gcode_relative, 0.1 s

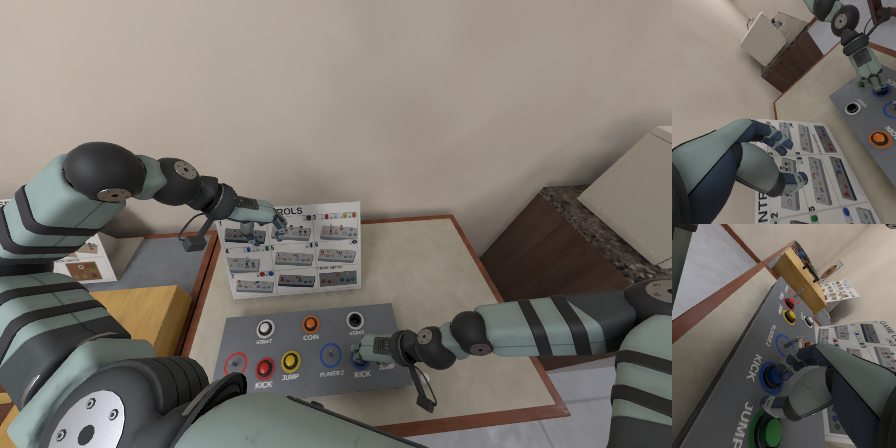R 254 -27 885, 0 2 -100, -5 100 2, 32, tips 13 16 104, 20 61 104, 5 60 104, -8 34 55. L 368 246 1132, 0 0 -100, -64 77 0, 34, tips 13 -16 105, 20 -62 106, 5 -62 106, -8 -34 55. Base. Head 16 49. Camera 127 23 1519, 63 18 -76, 28 -96 0

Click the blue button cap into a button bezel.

T1 G91 G1 X0.9 Y-0.1 Z1.7 A0.0 B0.0 C0.0 S35.7
T1 M100 (index) 0.0 1.1 0.0
T1 M100 (middle) 0.0 1.2 0.0
T2 G91 G1 X0.0 Y0.0 Z0.0 A0.0 B0.0 C0.0 S33.7
